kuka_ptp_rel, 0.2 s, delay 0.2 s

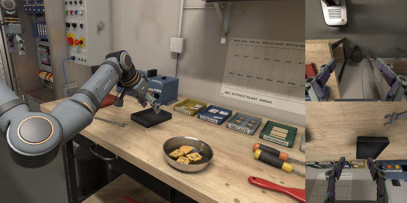R joints 11 53 112 41 -79 25, 570 -399 95, 62 -9 -78, 14 99 -1, 64. L joints -1 135 118 132 -70 21, 402 337 219, 0 0 -100, 0 100 0, 106. Torso joints 708. Camera -7 -849 382, 75 57 -34, 62 -78 5

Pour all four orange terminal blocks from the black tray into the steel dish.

R: PTP_REL {A1 0.00, A2 0.41, A3 0.16, A4 0.26, A5 0.01, A6 0.28}
R: GRIP(106.0)
L: PTP_REL {A1 -0.10, A2 0.11, A3 -0.07, A4 0.10, A5 0.07, A6 -0.08}
